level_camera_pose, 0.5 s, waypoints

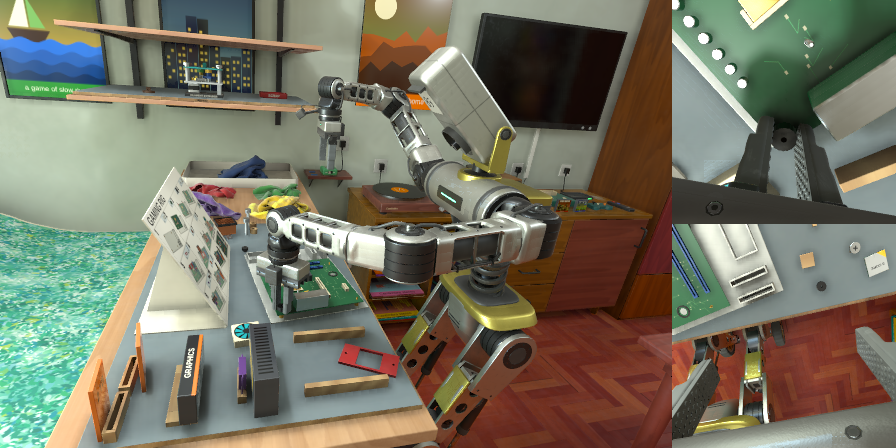R -10 250 1159, 0 100 0, -23 0 97, 110. L -85 508 759, 0 100 0, 89 0 -47, 18. Base. Camera 558, 3 36 93, 100 -8 0
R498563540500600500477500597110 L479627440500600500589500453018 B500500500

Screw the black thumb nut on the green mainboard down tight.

L478627440500600500489500401000
